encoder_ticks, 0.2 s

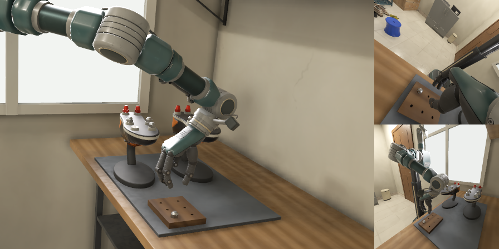R joints 81 69 -112 66 -72 97 11, 377 -507 111, 1 0 -100, -95 30 -1, 30, tips 14 24 124, 24 69 125, 6 69 125, -10 40 66, -21 39 59. Torso joints 750. Base. Camera -385 -1273 533, 69 68 -25, 72 -69 10
2972,2831,772,2797,1225,3147,2176,30,14,24,124,24,69,125,6,69,125,-10,40,66,-21,39,59,750,0,0,2048

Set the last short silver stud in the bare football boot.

2931,2816,755,2771,1169,3106,2053,30,15,24,124,24,69,125,6,69,125,-10,40,66,-21,40,58,750,0,0,2048
